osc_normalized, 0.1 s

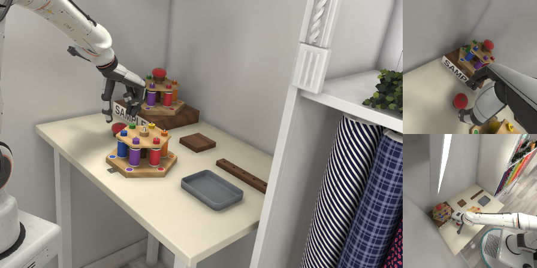R 650 38 81, 0 -1 -100, 97 -25 0, 75, tips 22 19 177, 33 115 178, 9 114 178, -14 57 94, -30 56 85. Camera -412 -619 587, 86 30 -41, 37 -92 12

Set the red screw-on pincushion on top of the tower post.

[0.005, 0.000, -0.004, 0.000, 0.000, 0.000, -0.12, 0.000, 0.000, 0.000, 0.000, 0.000, 0.000, 0.000, 0.000, 0.000, 0.000, 0.000, 0.000, 0.000, 0.000, 0.000]
